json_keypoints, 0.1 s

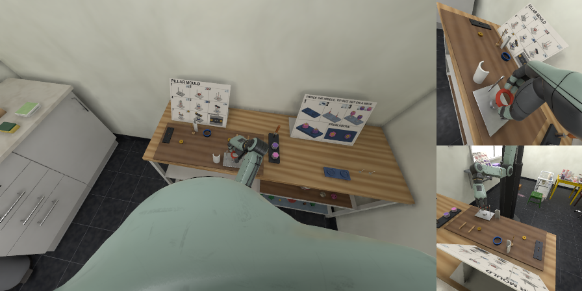R 518 -195 119, -1 -1 -100, 96 29 -1, 47, tips 19 19 149, 31 85 150, 8 85 150, -13 50 71. Camera 97 -13 943, 51 -10 -86, -19 -98 0
{"arm": {"points": [519.6, -194.0, 238.9, 486.3, -205.2, 119.3, 550.6, -185.4, 118.5], "thumb": [19.4, 18.8, 148.8], "index": [31.1, 85.3, 149.9], "middle": [8.2, 85.1, 149.9], "ring": [-13.4, 49.6, 71.2]}}

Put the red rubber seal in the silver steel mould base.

{"arm": {"points": [519.6, -194.0, 235.8, 493.3, -203.1, 116.1, 543.6, -187.6, 115.5], "thumb": [20.0, 26.5, 148.1], "index": [30.7, 82.7, 149.3], "middle": [8.2, 82.6, 148.9], "ring": [-13.3, 49.1, 71.8]}}
